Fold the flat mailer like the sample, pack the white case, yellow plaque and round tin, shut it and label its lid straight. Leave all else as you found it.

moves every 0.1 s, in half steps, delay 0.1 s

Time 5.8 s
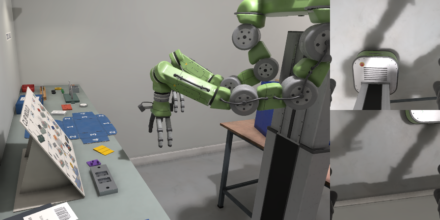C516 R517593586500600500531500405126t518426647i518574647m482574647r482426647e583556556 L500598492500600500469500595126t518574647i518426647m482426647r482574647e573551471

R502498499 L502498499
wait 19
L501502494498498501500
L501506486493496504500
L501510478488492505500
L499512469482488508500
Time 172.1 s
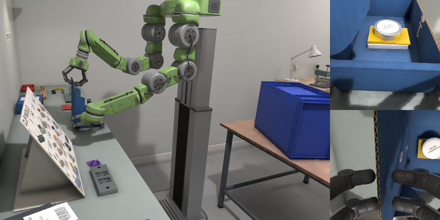C516 R383571581467593485585536538014t519483631i518514631m482514630r482486630e453552637 L406615567464547580591500542126t518577644i518423645m482426646r482575645e491556554

R502500500496500509500t500504500i500495500m500495500r500505500 Lt500490504i500511504m500510504r500490504
R503500503495500511500t500504500i500495500m500495500r500505500 Lt500489505i500511505m500511504r500489504
R509502504490500524500t500504500i500495500m500495500r500505500 Lt500489504i500513505m500513504r500488504
R517502508482500539500t500504500i500500499m500499500r500500499 Lt500489504i500515505m500515504r500488504
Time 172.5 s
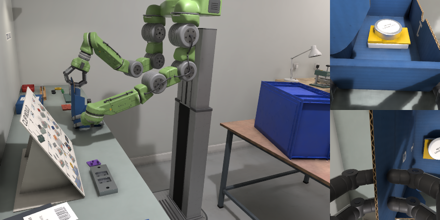C516 R383571581459590482582544537005t519488631i518509631m482509631r482490631e458557639 L406615567463547580591500542126t518575646i518425646m482428647r482571647e491556554

R524504512477500552500t499500499i500499499r500503498 Lt500488504i500518506m500517504r500487504
R526506512474500557500t499505496i500490494m500491494r500511493 Lt500488504i500519506m500519505r500485504
R520508511476500556500t500511492i500483489m500483489r500520487 Lt500487504i500520506m500520505r500483504
R515508508479500553500t500515489i500478485m500478485r500525482 Lt500486505i500521506m500522505r500481505
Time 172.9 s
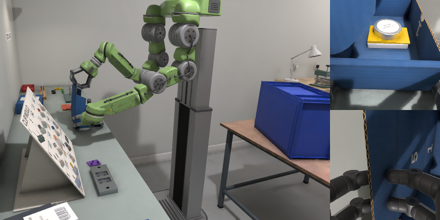C516 R387572583431565469560576526004t518488631i518508630m482509630r482489632e475572655 L406615567463547580591500542126t518574646i518426646m482429647r482571648e491556554

R511508505481500545500 Lt500485505i500523506m500524505r500480505
R507512504483500537500 Lt500484505i500525507m500526506r500478505
R503516503488500526500m500479486r500523483 Lt500483505i500526507m500528506r500477505
R504518501494500515500t501513491r500522484
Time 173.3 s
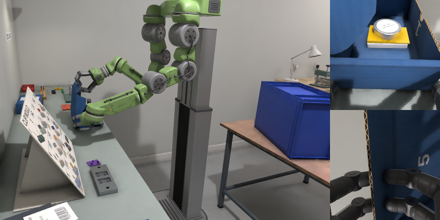C516 R388573584416539463536592516001t518491629i518508630m482508630r482491630e484577666 L406615568463547580591500542126t518573647i518427646m482429647r482570648e490556554

R502512500498500508500t501511493r500521486
Lm500528505
R500504500500500502500
hold
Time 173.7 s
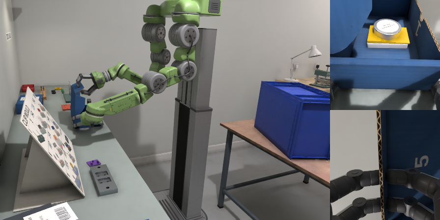C516 R388575584414535462532594514000t519492628i518507630m482507630r482492629e485578667 L406615568463547580591500542126t518573647i518427646m482429647r482570648e490556554

Lm500526505
R502504500t500507496i500484489m500484489r500516491
R502516500t500502499i500494497m500494497r500506498
R500530500t500499500i500501500m500501500r500500501
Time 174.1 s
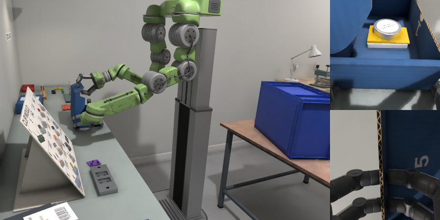C516 R388575584414534461531594514000t519492628i518507630m482507630r482492629e485578668 L406615568463547580591500542126t518573647i518427646m482429647r482570648e490556554

R499540498t500499500r500499500
R497542497t500499500i500503500m500503500r500499500
R498532500t500499500i500503500m500503500r500500499
R503520503501500496500t500496500i500507499m500507499r500497499 Lm500528506
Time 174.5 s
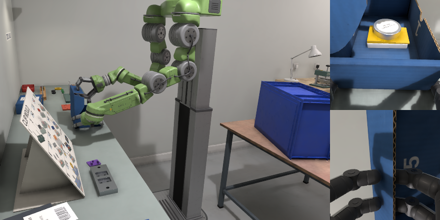C516 R388581583414533461530594514006t519488629i518510631m482510631r482487631e485578668 L406615568463547580591500542126t518573647i518427646m482429647r482570648e490556554

R517500508505500487500t500488501i500514499m500513499r500491499
R530482513511502478500t500481502i500518499m500518500r500485499
R539462518516502467500t500479500i500515500m500515500r500482498
R541450518519500457500t499489501m500509500r500485498
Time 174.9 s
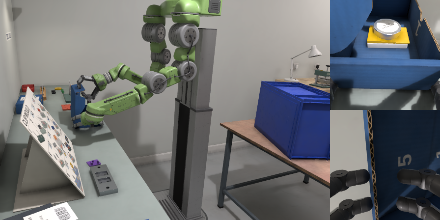C516 R393578586420548465544588519041t519469631i518526630m482526630r482472630e485576667 L406615567463547580591500542126t518573647i518427646m482429648r482570648e491556554

R519438507521500447500t499500501r500494500 Lm500529505
R489432493525500440500t500505501r500502501
R457444481526498443500t500504499
R434460474525498446500t500502499r500504501
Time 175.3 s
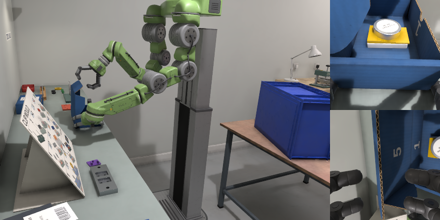C516 R393567585445580475573561532045t519469631i518530630m482530630r482468630e468563647 L406615568463547580591500542126t518573647i518427646m482429648r482570648e490556554

R436480474522500450500
R451496482521500454500
R473506492514500466500
R492504498506500485500
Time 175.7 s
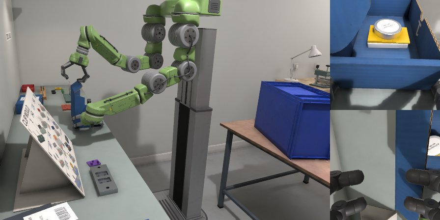C516 R382566581473596488587529539044t518470630i518530630m482530630r482470630e449544634 L406615567463547580591500542126t518573647i518428647m482429648r482571648e491556554

hold
L503498503500500500500
R503500503500500500500
R501500502
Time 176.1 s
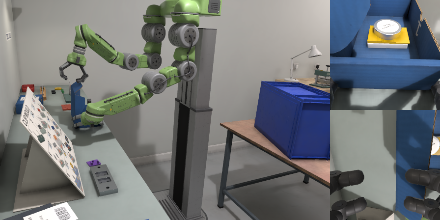C516 R383566581475596489588528539044t518470630i518530630m482530630r482470630e449543633 L406615568463547580591500542126t518573647i518427647m482429648r482570648e491556554

hold
hold
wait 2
R505498503
hold
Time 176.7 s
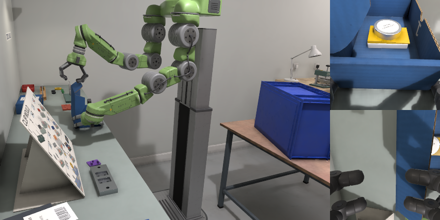C516 R382566581475596489588528539044t518470630i518530630m482530630r482470630e449543633 L406615568463547580591500542126t518573647i518428647m482429648r482571648e491556554

Lt500484504i500524506m500528505
hold
hold
R502512500503498495500 Lt500486504i500523506m500527505r500478505e493486496
R504524499505496489500 Li500522506m500526505r500479505
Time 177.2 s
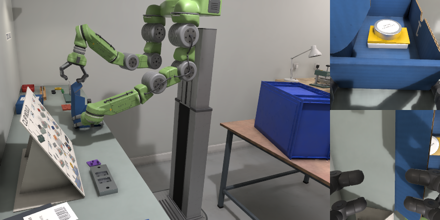C516 R383566581475596489588527539044t518470630i518530630m482530630r482470630e449542633 L406615568463547580591500542126t518572646i518428647m482429648r482571648e490555554

R513534505505498487500 Lt501487504i500520505m500525505r500480504
R526540512505500489500 Lt501488504m500524505r500481504
R537542517504500491500 Li500519505
R544546521504500491500 Lt500488504i500518505m500523505
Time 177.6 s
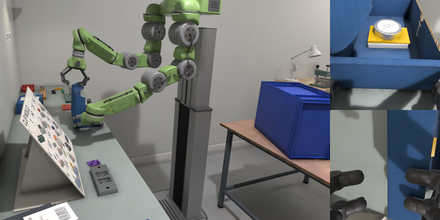C516 R386574582484598493589518541044t518470630i518530630m482530630r482470630e450544635 L406615568463547580591500541126t519573646i518428647m482429648r482571647e490555554

R548550524m500500501 Li500517505r500482505
R550554524i500500501 Lm500522505
R548560524 Lt500488504i500516505
R538560520500500502500i500501502m500502502
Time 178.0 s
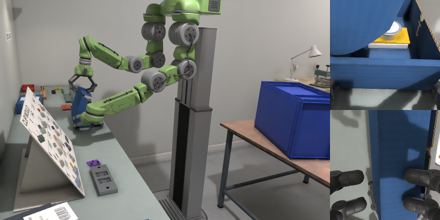C516 R396584587487599494590514542043t518470630i518529630m482529630r482470630e458551641 L406615568463547580591500541126t518573646i518428647m482429648r482571648e490555554

R522540511 Li500517505m500524505
R507518506500500502500
R500504502 L500500500t500487504i500519505r500480504
hold
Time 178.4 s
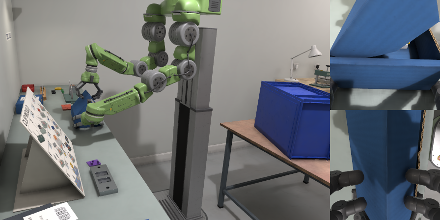C516 R400591589486599494590515542044t518470630i518531631m482531631r482470630e461554643 L406615568463547580591500542126t518573646i518428646m482429648r482571648e490555554

R500504500
R505520503497500505500m500499500
R511538505496500509500 Lt500488504i500517505m500523505r500482505
R511542507493500511500
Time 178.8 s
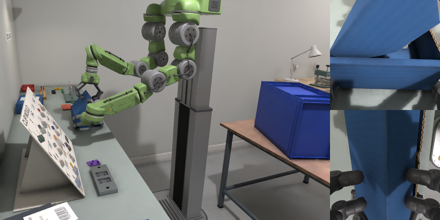C516 R401593589484598493589517541045t518470630i518531631m482531631r482470630e464557645 L406615568463547580591500542126t518573646i518428646m482429648r482571647e490555554

R507536504493498513500 Lt500489504i500516505m500522505
R505532503493500513500i500498499m500498499
R505528503495500513500i500497499r500501500 Lt500488504m500523505
R507524504495500513500t500502501i500499500m500499500 Lt500487504i500518505m500525505r500480504
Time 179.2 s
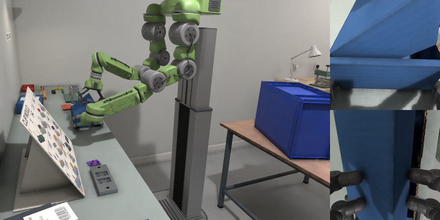C516 R402600590476596489587527540047t518469630i518533632m482532632r482469630e469563650 L406615567463547580591500542126t518574646i518428646m482429648r482571648e490554554

R509522504495500513500t500504500i500495499m500495499r500504499 Lt501486504i500520505m500527505
R509520504497500505500i500493499m500494499r500506499
R509516504500500498500t500504499i500493498m500493498 Li500519506m500526505r500479505
R509514504505500487500t500504499 Lt500488504i500517505m500524505r500481505
